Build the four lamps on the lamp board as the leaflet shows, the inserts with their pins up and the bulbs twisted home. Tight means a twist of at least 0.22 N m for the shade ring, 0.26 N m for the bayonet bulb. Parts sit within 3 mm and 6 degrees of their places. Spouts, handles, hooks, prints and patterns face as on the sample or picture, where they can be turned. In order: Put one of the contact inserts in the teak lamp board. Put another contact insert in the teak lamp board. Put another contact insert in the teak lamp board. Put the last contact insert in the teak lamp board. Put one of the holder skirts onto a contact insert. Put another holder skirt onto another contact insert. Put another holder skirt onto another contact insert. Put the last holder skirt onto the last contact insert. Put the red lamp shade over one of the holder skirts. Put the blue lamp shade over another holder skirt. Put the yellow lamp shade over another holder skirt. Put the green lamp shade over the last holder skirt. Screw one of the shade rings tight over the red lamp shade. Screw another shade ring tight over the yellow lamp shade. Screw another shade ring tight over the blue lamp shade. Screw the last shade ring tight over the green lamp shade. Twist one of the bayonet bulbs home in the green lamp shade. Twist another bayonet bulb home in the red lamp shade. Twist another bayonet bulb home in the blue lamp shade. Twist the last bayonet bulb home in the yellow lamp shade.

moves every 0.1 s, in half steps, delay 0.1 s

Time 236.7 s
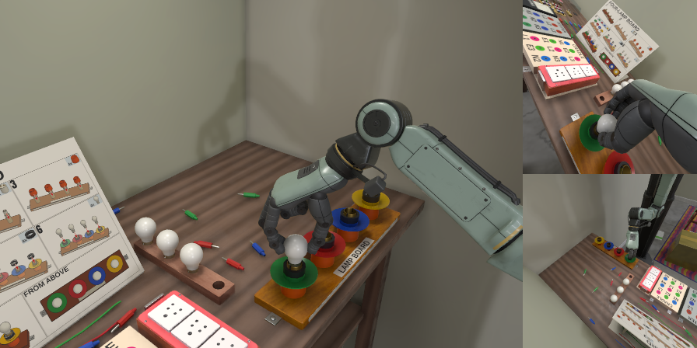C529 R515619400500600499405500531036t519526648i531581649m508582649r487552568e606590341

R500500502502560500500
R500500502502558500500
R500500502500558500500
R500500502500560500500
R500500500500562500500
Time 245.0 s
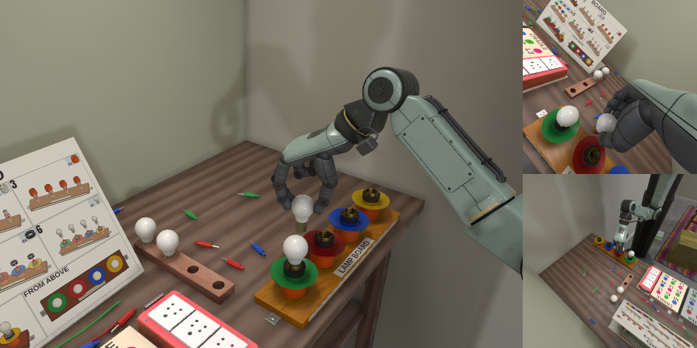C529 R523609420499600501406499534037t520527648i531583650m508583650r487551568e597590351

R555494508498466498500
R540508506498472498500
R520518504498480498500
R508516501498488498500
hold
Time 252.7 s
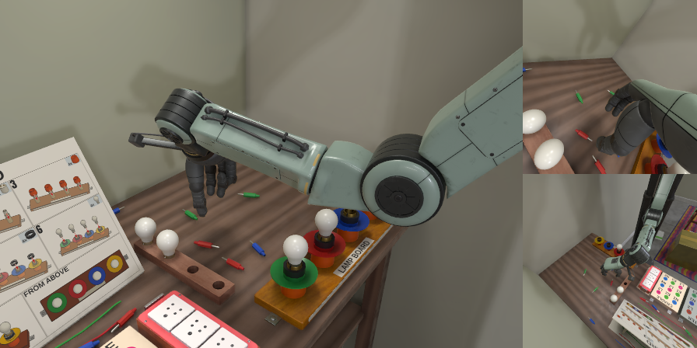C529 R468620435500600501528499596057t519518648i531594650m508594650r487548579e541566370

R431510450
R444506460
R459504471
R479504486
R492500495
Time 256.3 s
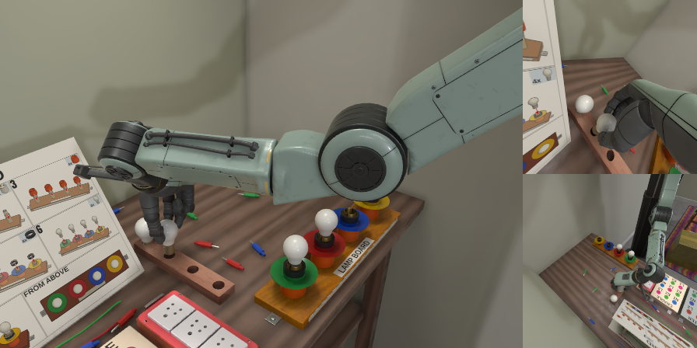C529 R454626425500600500523500597037t520527648i531583649m508582650r487549573e535562367

R541476509500478500500t500518496m500491497r500501497
R553484510500476498500
R561488511500474498500r500501497
R571488514500470500500
R579486515500468500500
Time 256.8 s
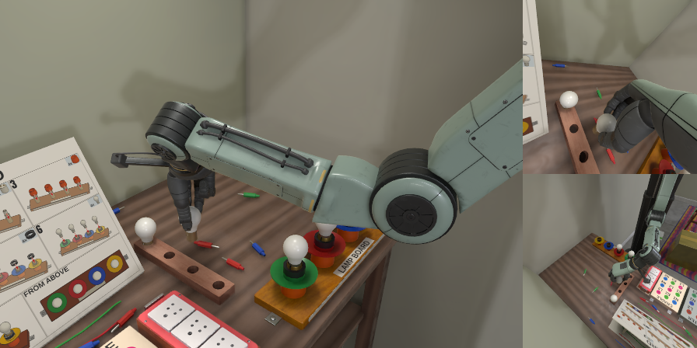C529 R468620427500600500500500600037t519527648i531583649m508582650r487550568e554576365

R583486515500466500500r500501499
R585486517500464500500
R589486518500464500500
R589486516500464498500
R587486515500464498500
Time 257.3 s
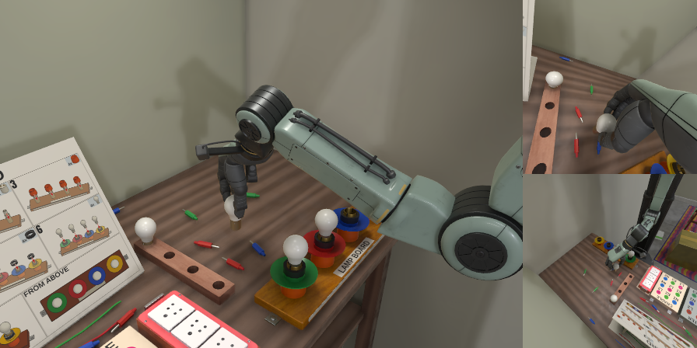C529 R492616432499600500466500594037t519527648i531583649m508582650r487551567e578586360

R587486517500464500500
R587486517500464500500
R589486516500464498500
R589486516500464498500
R587486517498464498500
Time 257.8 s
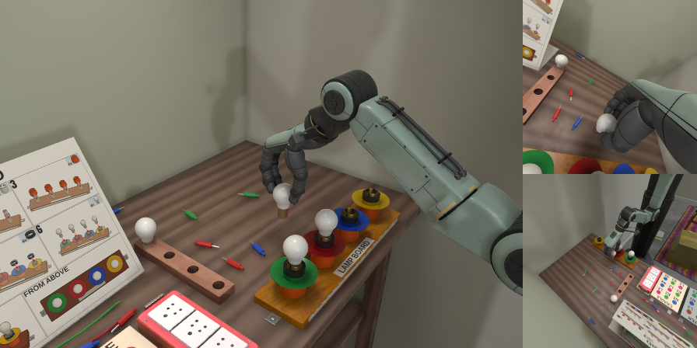C529 R517611436499600500436499577037t519527648i531583649m508582650r487551567e592589356

R587486517498462498500
R587486517500462498500
R587490517500464498500
R585494517498466498500
R565508513498470498500
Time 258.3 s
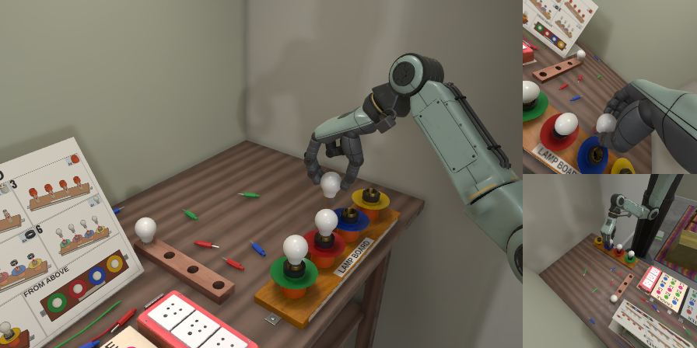C529 R541608441499600501413499549037t519527648i531583649m508582650r487551567e597589358

R539522508498478498500
R518520504498486498500
R506508501
hold
R500500500
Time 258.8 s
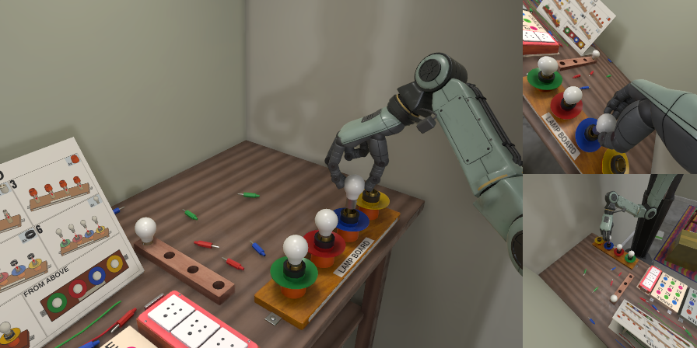C529 R549611442500600500407500536037t519527648i531583649m508582650r487551567e598589360

hold
hold
R500502500
R500506502
R500510502
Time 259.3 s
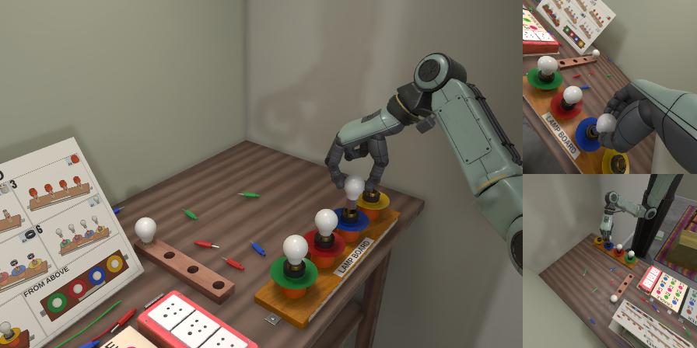C529 R549612443500600500407500536037t519527648i531583649m508582650r487551567e597589360

R500510502
R500510500
R500508500
R500506500
R500506500
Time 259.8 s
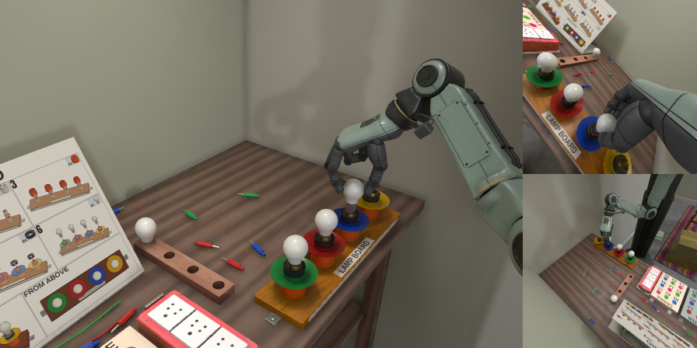C529 R549614443500600500407500536037t519527648i531583649m508582650r487551567e598589359

R500506500
R500506500
R500506500
R498508500
R498510500
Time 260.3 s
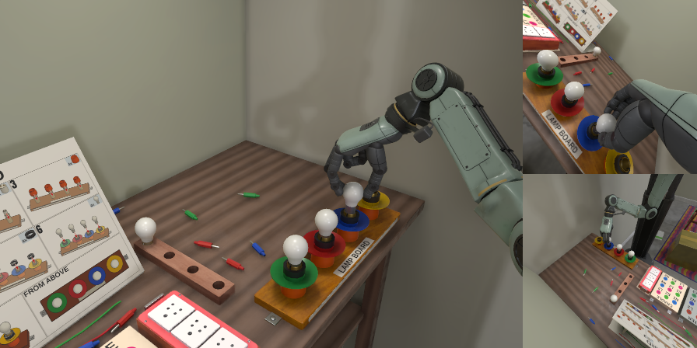C529 R549616443500600500407500536037t519527648i531583649m508582650r487551567e598589359

R500510500
R500510500
R500510500
R500510500
hold
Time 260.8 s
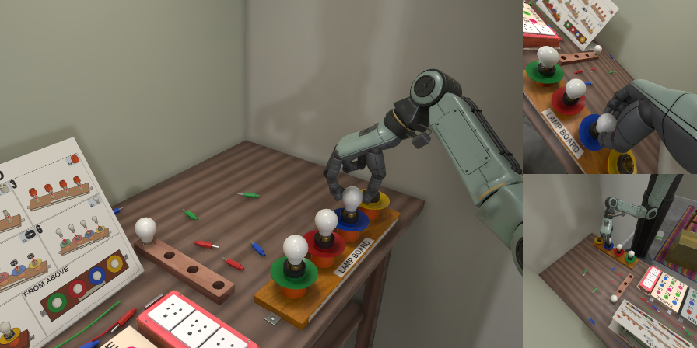C529 R549619443500600500407500536037t519527648i531583649m508582650r487551567e598589358

R500500500
hold
hold
hold
hold
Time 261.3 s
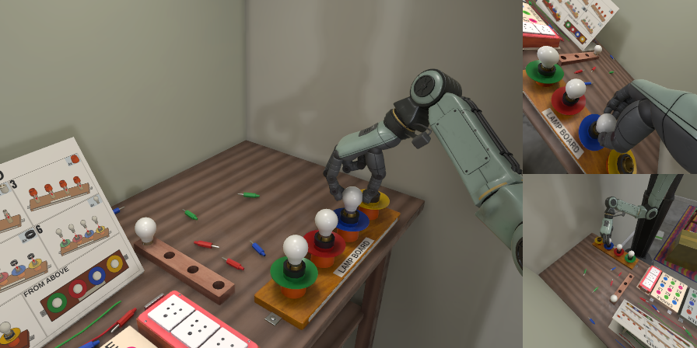C529 R549618443500600500407501536037t519527648i531583649m508582650r487551567e598589358

hold
R500500502500504500500
R500500502502530500500t502526494i498488498m500487496
R500502502502558502500t502527493i498487497
R500500500502568502500t502528493
R500500500500566500500t502528492m500487495
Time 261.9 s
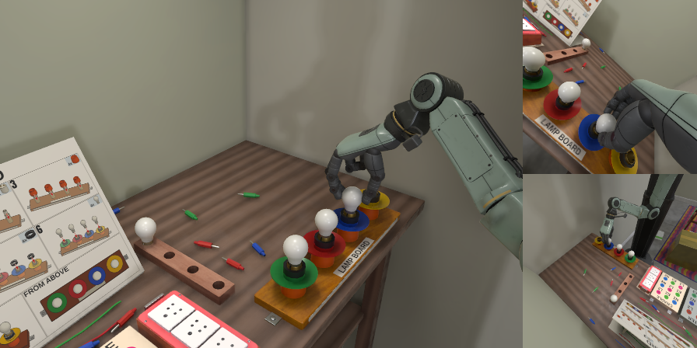C529 R549618443500600500421500561036t519527648i531582650m508582650r487551567e600590350

R502502502500564500500
R502500502502562500500
R502500500502562500500
R500500500502562500500
R500500500502562500500
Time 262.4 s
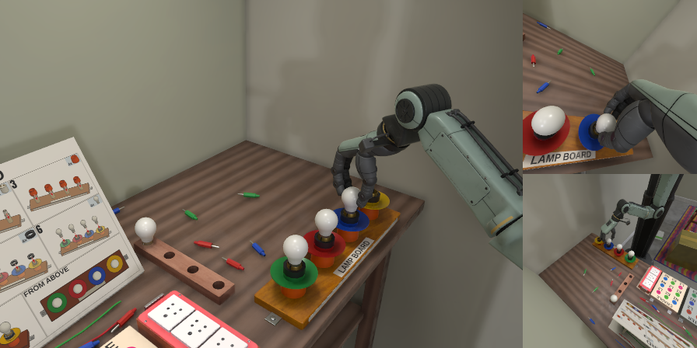C529 R549619443500600500471500596036t519527648i531582650m508582650r487551567e601590344

R502500500500562500500
R502500500500566500500
R502500500500570498500
R502498500500570498500
R502498500500570500500t506527493
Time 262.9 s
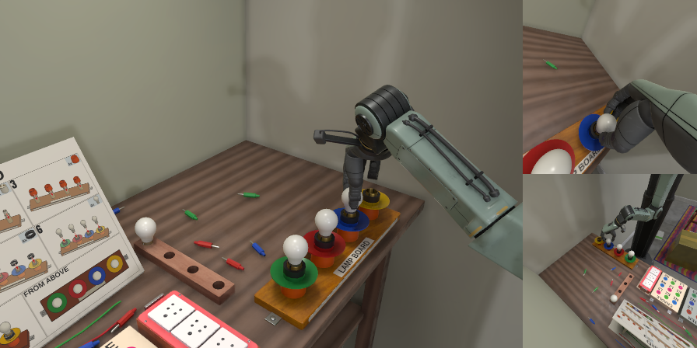C529 R549619443500600500533500594036t516528648i531582650m509583650r487551567e595589352

R504498500500566500500
R504498498498556500500t510527493m499485495
R502500498498540500500
Rt513528493m499488496
R500502500498506500500
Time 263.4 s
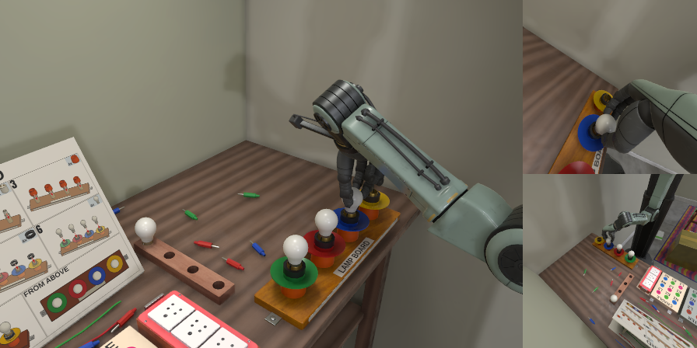C529 R550618442500600501573500568033t512528648i531581649m509580649r487551567e587588359

Rt515528493i497488497
hold
R500502502t509515497i498493498m499494498
R500500502t500501500i500499500m500499500
Rt499500500i501500500m500501500
Rt499500500i501501500
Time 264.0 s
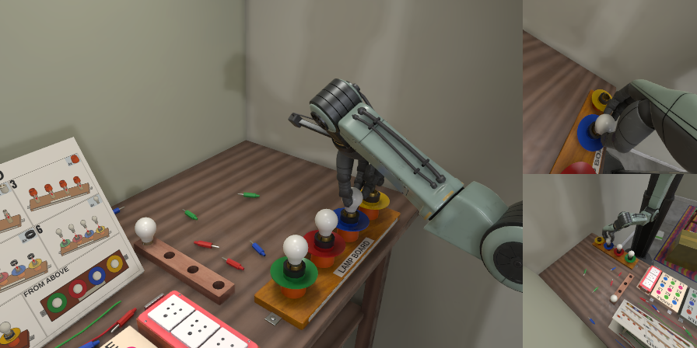C529 R550618442500600500574500567035t513527648i531582650m509580649r487551567e587588360

Rt500500499i500501500m500501500
Rt501499500i500501500m500502500
Rt501496500i500505500m500505500
Rt504493500i500510500m500511500r500498505
Rt505492500i499511500m500511500r500498506
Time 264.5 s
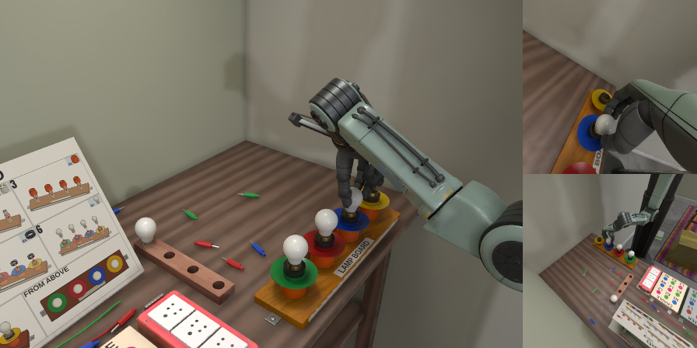C529 R550618442500600500574500567046t514522648i532588650m509587649r487551568e587588360

Rt505495500i499506500r500500508
Rr500499507
R498484500500496500500r500499506
R492456499500486500500
R472446499500478500500
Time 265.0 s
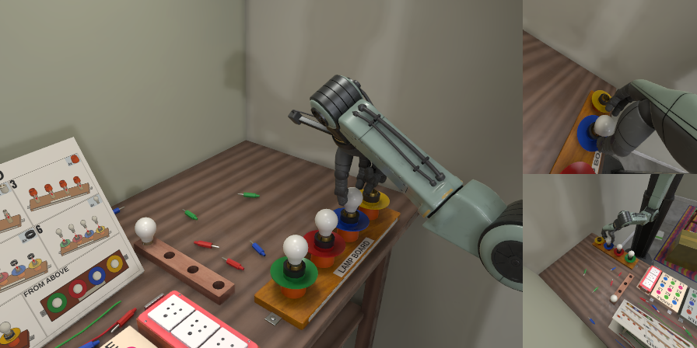C529 R549614442500600500571500571058t518517648i531594650m509594649r487549579e586588360

R436458495500472500500t501501500
R408480494500470498500
R396500495500468498500
R394512493500468500500
R394516493500468502500
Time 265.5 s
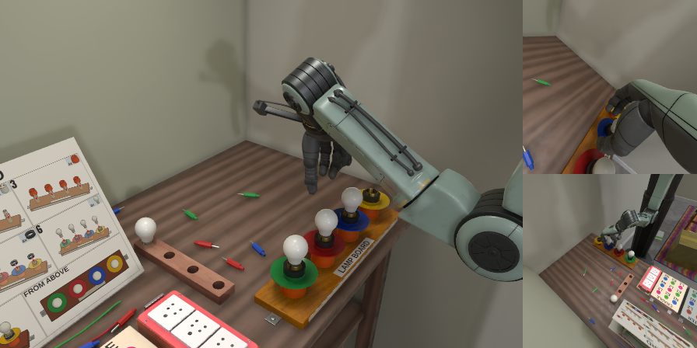C529 R525609441501600500548499588057t519518648i531594650m509594649r487549579e577585364

R394516493500468504500
R396516493500468502500
R394518493500466502500
R394518493500468502500
R394516493500468502500
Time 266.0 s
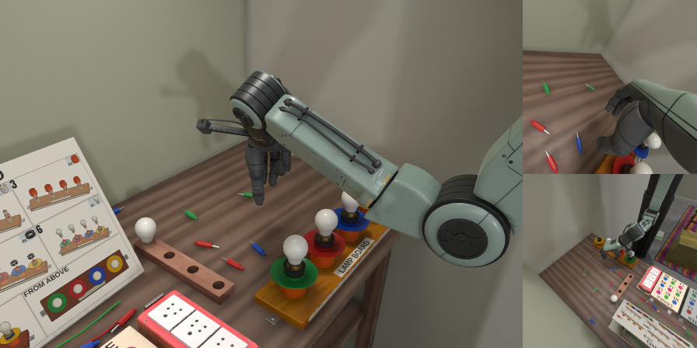C529 R496614439501600500519500598057t519518648i531594650m509594649r487549579e565581366

R394516493500468504500
R396516495500468504500
R396516495500468502500
R396516493500468502500
R394516493500466502500
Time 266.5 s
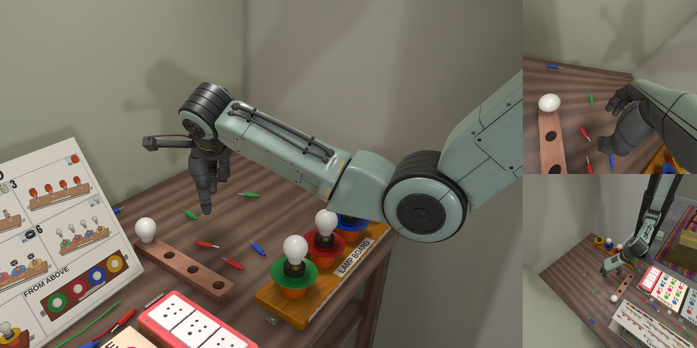C529 R466618437501600500488501599057t519518648i531594650m509594649r487549579e550573370

R396516493500468504500
R404514494502470504500
R416514495502474502500
R434510497500480502500
R458506499500486504500
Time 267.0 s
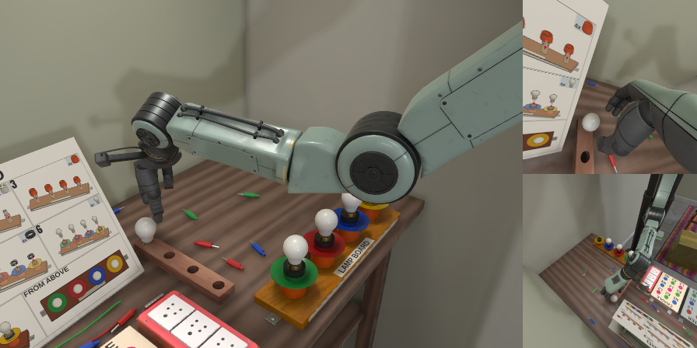C529 R442622435502600500462501592057t519518648i531594650m509594649r487549579e535560374

R482504500
R496502502
hold
hold
hold
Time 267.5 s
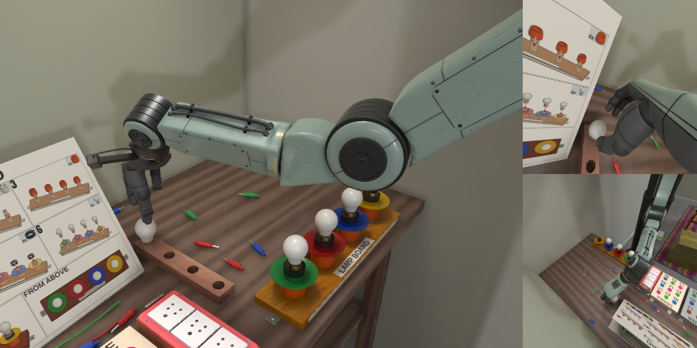C529 R439622435500600500459500591057t519518648i531594650m509594649r487549579e534559375

R500524500
R500544500
R500548500
R500540500
R502524500
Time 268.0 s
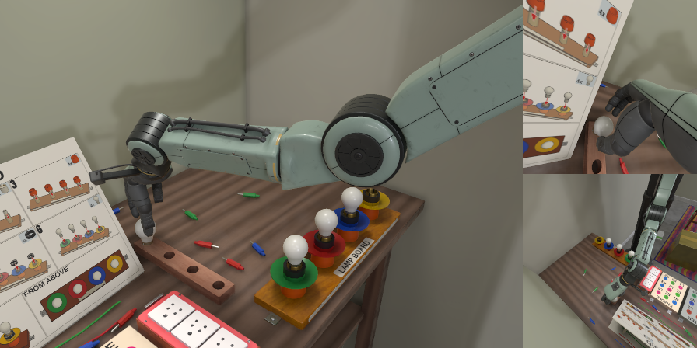C529 R439632435500600500459500591057t519518648i531594650m509594649r487549579e532557375

hold
R500500500
hold
hold
hold
R500502500t500503500i500497500m499497500
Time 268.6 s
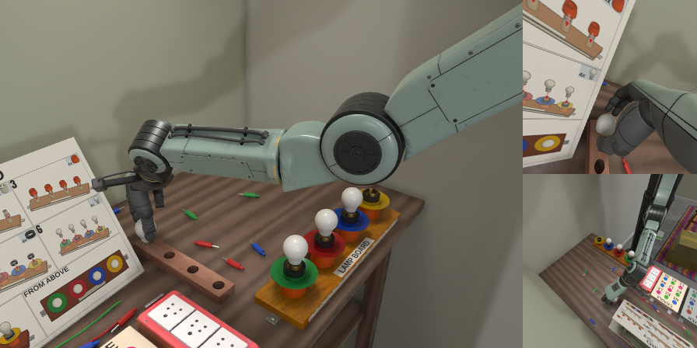C529 R439633435500600500460500591057t519518648i531594650m509594649r487549579e532557375

Rt500505500i500495500m499496500
Rm500496500
R500500500t500503500i500496500m500496500
Rt500503500i500496500m500496500
Ri500496500m500496500
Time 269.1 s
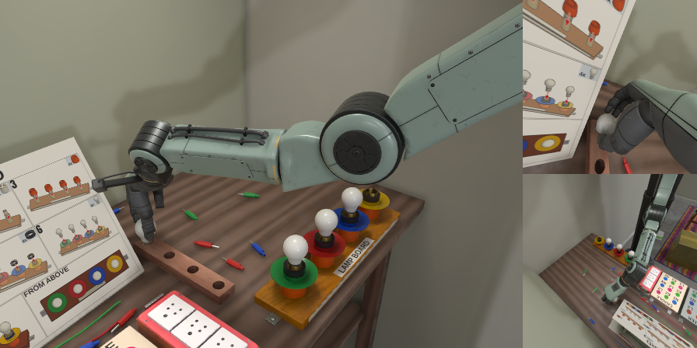C529 R439633435500600500460500591045t519524648i531588650m508588649r487549579e532557375

Rt500503500i500496500m500496500
Rt500503500i500496500m500496500
Ri500496500m500496500
Rt500498500i500501500m500496500
Rt500505500i500498500m500499500
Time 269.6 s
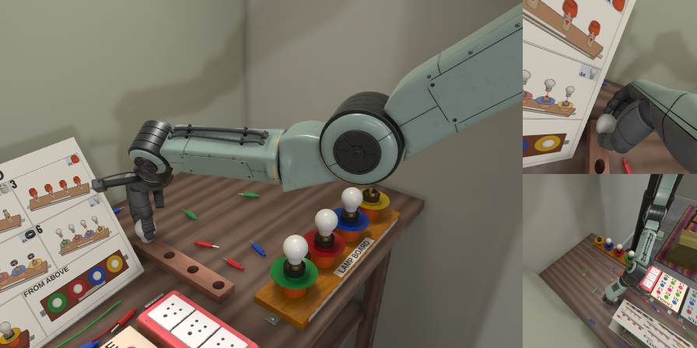C529 R439633435500600500460500591040t519524648i531584650m508583650r487549579e532556375

Rt501513498i499495499m500497499r500500497
R500498500t502519496i499492498m500494497
R500478500t501514497i499493498m500494498r500500496
R504456500t501515497i499491498m500492498r500500497
R520450504500496500500r500500497
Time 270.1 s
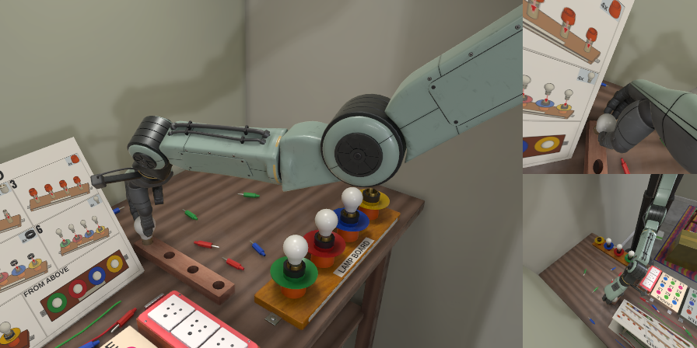C529 R439628435499600500459500591037t520527648i530583650m508583649r487549575e534558375

R539456508500494498500t501517496i499490498m500491497r500500497
R559468514500492498500i499491498r500501497
R573480516498490500500r500501497
R584488519498490500500t501518496r500501497
R594488522500490500500
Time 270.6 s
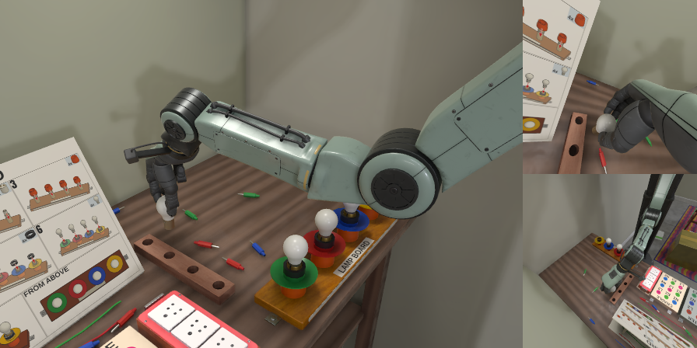C529 R456620439500600500452500588036t520527648i531583650m508582649r487550570e550571373

R600488523500490500500r500501498
R600488521500488498500
R600488523500488498500
R600490523498490498500
R600490523498490498500
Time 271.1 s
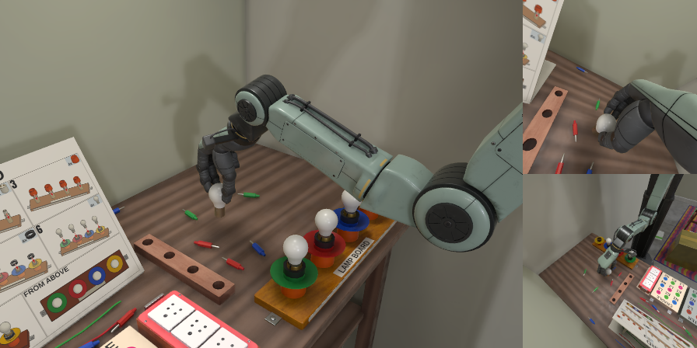C529 R483616445499600500443500582036t520527648i531583650m508582649r487551568e569581371

R600488523500488498500
R600488523500488500500
R598488523498490500500
R598488523498490498500
R598488521500490498500
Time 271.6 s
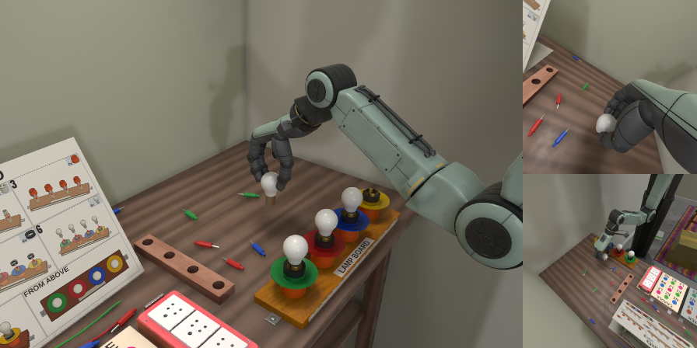C529 R511613451499600500434500575036t520527648i531583650m508582649r487551568e584586368

R598488523500488498500
R598488523500488498500
R598488521498490498500
R598488523498490498500
R598488523500490500500
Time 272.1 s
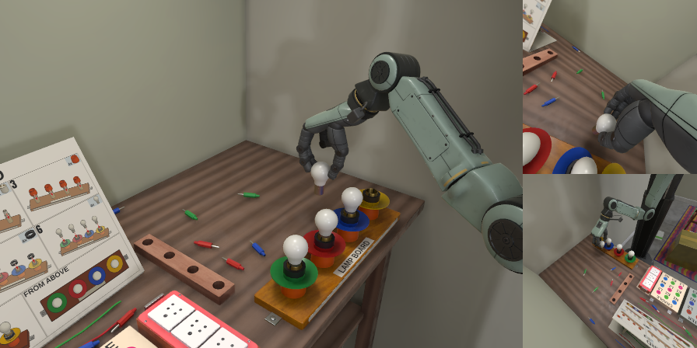C529 R539609457500600500426500568036t520527648i531583650m508582649r487551568e593587367

R598488523500490500500
R594490520498490498500
R588494520498490498500
R567506517500492498500
R541520511500494498500
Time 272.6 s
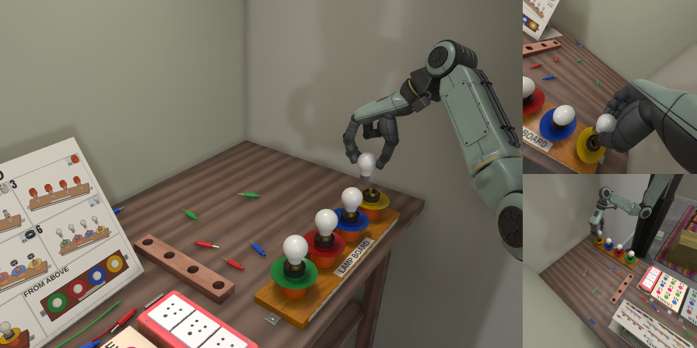C529 R563608463499600500420499560036t520527648i531583650m508582649r487551568e599587370

R520522504
R506512501
hold
hold
R500500500500498500500
hold
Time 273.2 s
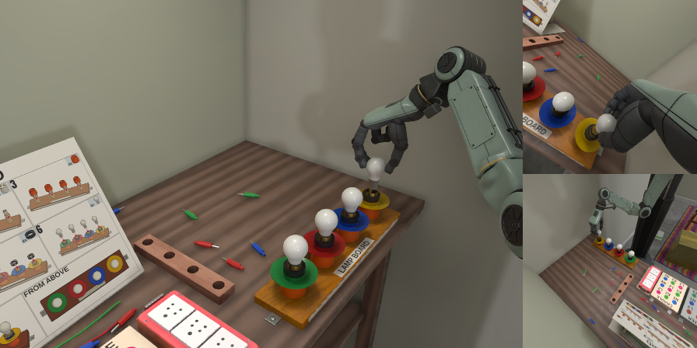C529 R566611463500600500419500559036t520527648i531583650m508582649r487551568e599587370

hold
hold
R500502500
R500506502
R500510504
R500510502
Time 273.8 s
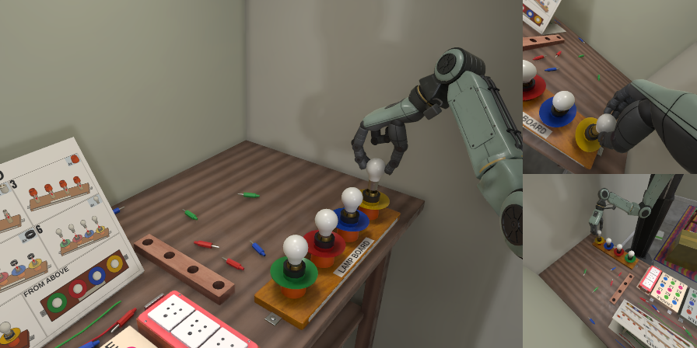C529 R566612464500600500419500559036t520527648i531583650m508582649r487551568e599587370

R500510500
R500508500
R500506500
R500504500
R500506500
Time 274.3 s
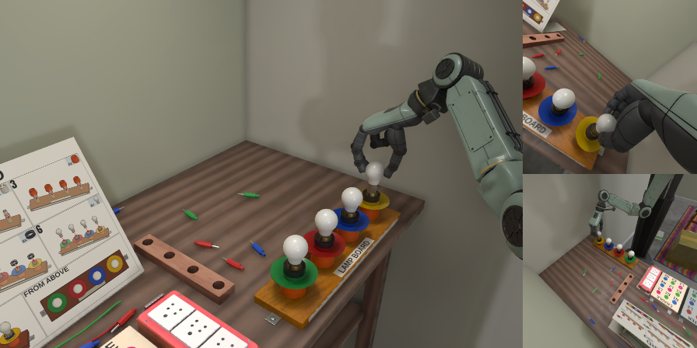C529 R566614464500600500419500559036t520527648i531583650m508582649r487551568e599587370

R500506500
R500506500
R500508500
R500510500
R498512500
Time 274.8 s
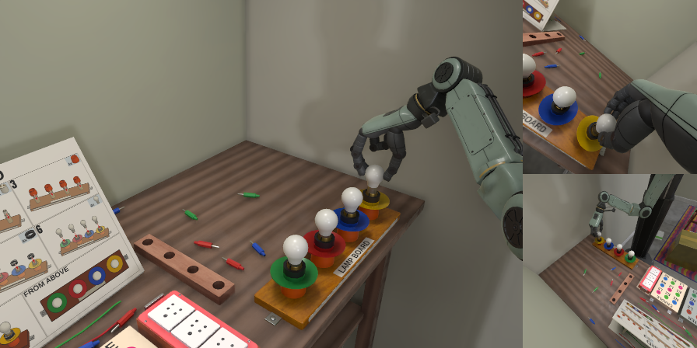C529 R566617464500600500419500559036t520527648i531583650m508582649r487551568e599587369

R498512500
R500510500
R500508500
hold
R500500502
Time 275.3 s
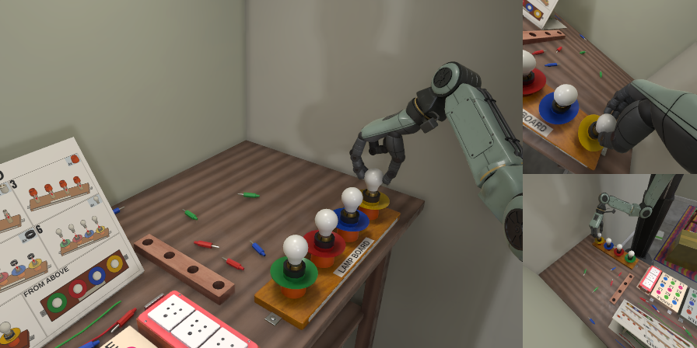C529 R566618464500600500419500559036t519527648i531582650m508582649r487551568e599587368

hold
hold
hold
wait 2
R500502500500530500500
R502502500500560500500t502526493i499488497m499489496r500501499
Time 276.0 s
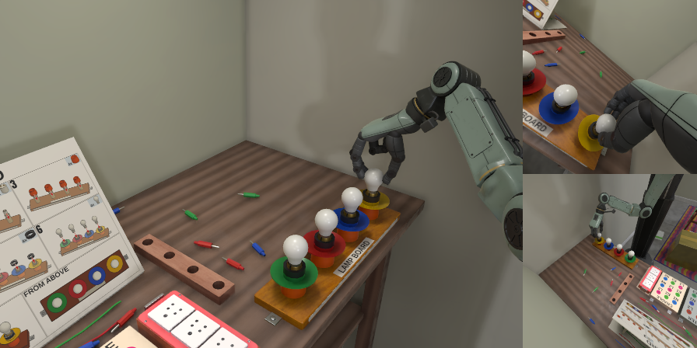C529 R566618464500600500421500561036t520527648i531582650m509582649r487551568e599587367

R502502500500568500500t502528492i499487497m499488496
R502502500502566500500t503528492m499487496
R502500500502564500500
R502500500500564500500
R502500500500564500500
